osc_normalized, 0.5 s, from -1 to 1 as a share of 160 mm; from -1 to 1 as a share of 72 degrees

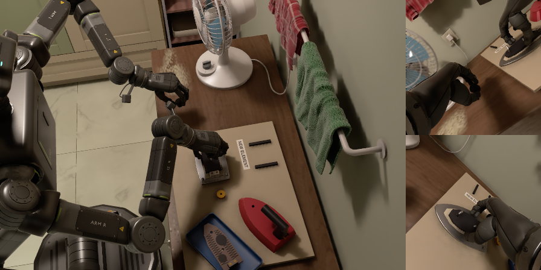R 519 5 47, 4 -2 -100, 100 1 4, 49, tips 15 15 124, 23 79 125, 7 79 126, -10 40 66, -21 39 59. L 455 215 72, 36 -8 -93, -90 21 -37, 20, tips 15 -29 124, 23 -62 126, 6 -65 126, -10 -41 64, -21 -39 58. Camera 422 -836 1343, 6 58 -82, 98 -19 -6

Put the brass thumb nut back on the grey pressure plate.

[0.015, -0.266, 0.158, -0.002, 0.011, 0.212, 0.21, 0.001, 0.027, 0.000, 0.000, -0.032, 0.001, 0.000, -0.028, 0.000, 0.000, 0.000, 0.006, 0.000, 0.000, 0.000, 0.000, 0.000, 0.000, 0.000, 0.000, 0.000, 0.65, 0.000, 0.000, 0.000, 0.000, 0.000, 0.000, 0.000, 0.000, 0.000, 0.000, 0.000, 0.000, 0.000, 0.000, 0.000]
